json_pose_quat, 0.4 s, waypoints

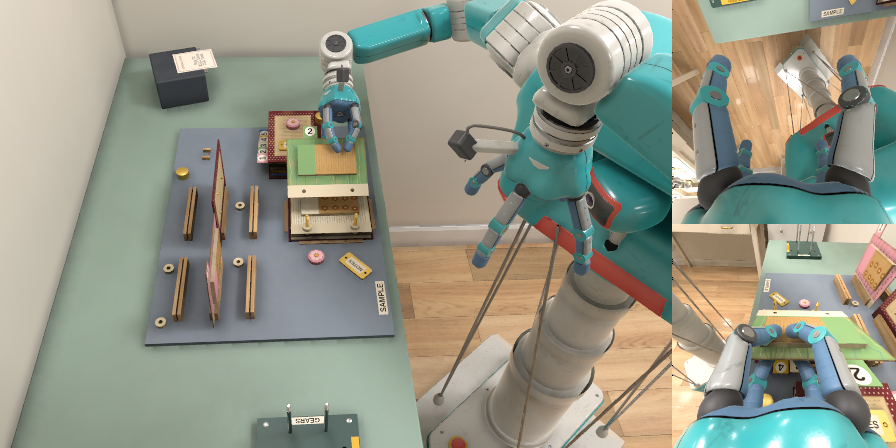R 205 -481 116, 57 74 -35, 43 -63 -65, 11, tips 0 -12 123, 12 0 124, 0 12 123, -12 0 124. L 352 -35 397, 0 0 -100, 0 -100 0, 126, tips 0 73 123, 73 0 123, 0 -73 123, -73 0 123. Base. Camera 802 143 883, -45 -48 -75, -75 66 3
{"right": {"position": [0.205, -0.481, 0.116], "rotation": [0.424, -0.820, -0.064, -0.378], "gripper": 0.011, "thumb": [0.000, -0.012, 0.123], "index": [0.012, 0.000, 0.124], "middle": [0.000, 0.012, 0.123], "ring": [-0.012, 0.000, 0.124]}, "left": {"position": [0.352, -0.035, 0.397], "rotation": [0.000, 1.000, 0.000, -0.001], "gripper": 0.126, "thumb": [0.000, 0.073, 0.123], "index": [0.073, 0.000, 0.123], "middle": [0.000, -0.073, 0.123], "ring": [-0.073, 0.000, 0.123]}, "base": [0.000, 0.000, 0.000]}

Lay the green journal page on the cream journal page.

{"right": {"position": [0.202, -0.479, 0.113], "rotation": [0.427, -0.818, -0.054, -0.382], "gripper": 0.000, "thumb": [0.000, -0.004, 0.118], "index": [-0.002, -0.002, 0.116], "middle": [0.000, 0.000, 0.116], "ring": [0.003, -0.002, 0.116]}}
